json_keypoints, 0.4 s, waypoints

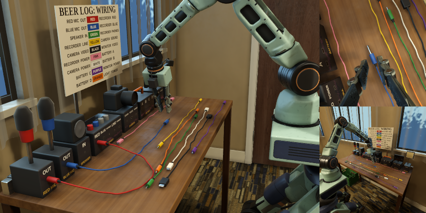R 525 -96 80, -4 -34 -94, -99 11 0, 25. Base. Camera 87 1077 480, 35 -89 -30, -93 -35 -3
{"arm": {"points": [529.3, -54.9, 192.9, 546.9, -98.7, 80.3, 502.5, -93.6, 80.3]}, "base": [0.0, 0.0, 0.000]}

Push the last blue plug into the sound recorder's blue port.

{"arm": {"points": [525.4, -63.9, 137.5, 546.2, -105.1, 24.9, 505.5, -105.8, 24.9]}}
